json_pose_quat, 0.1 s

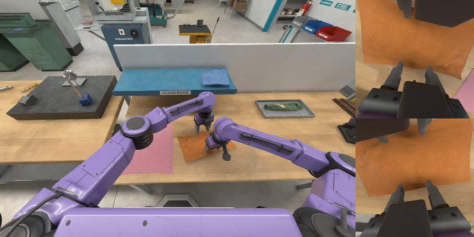R 388 -181 44, 6 2 -100, 30 -95 0, 56. L 502 -143 45, -17 -5 -98, -31 95 0, 56. Base. Head 0 52. Camera 126 0 635, 62 0 -79, 0 -100 0
{"right": {"position": [0.388, -0.181, 0.044], "rotation": [0.005, -0.988, -0.152, -0.029], "gripper": 0.056}, "left": {"position": [0.502, -0.143, 0.045], "rotation": [0.087, 0.154, -0.984, 0.014], "gripper": 0.056}, "base": [0.000, 0.000, 0.000], "head": [0.002, 0.907]}

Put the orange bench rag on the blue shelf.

{"right": {"position": [0.390, -0.180, 0.023], "rotation": [0.003, -0.987, -0.156, -0.026]}, "left": {"position": [0.501, -0.143, 0.024], "rotation": [0.094, 0.154, -0.983, 0.018]}}
